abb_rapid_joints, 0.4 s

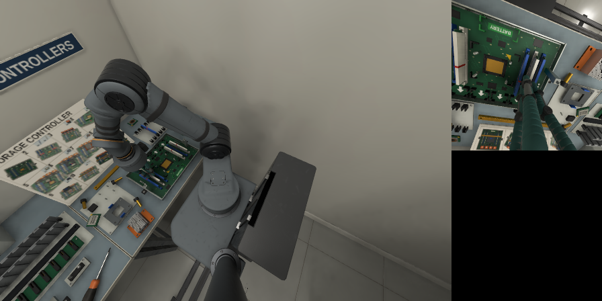R joints 56 -88 32 116 -10 38 143, 431 50 61, 0 0 -100, -87 50 0, 13. Torso joints 789. Base. Camera -27 110 750, 25 -44 -86, -87 -49 0
MoveAbsJ [55.7,-88.3,32.0,115.9,-10.0,37.5,143.1], vmax, fine, tool0;
g_MoveTo 12.9;
Set_torso [789.5];
Set_base [0.0,0.0,0.0];

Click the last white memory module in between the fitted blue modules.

MoveAbsJ [55.1,-88.6,34.2,115.6,-11.3,35.9,145.7], vmax, fine, tool0;
g_MoveTo 8.0;
Set_base [0.0,-0.1,0.0];
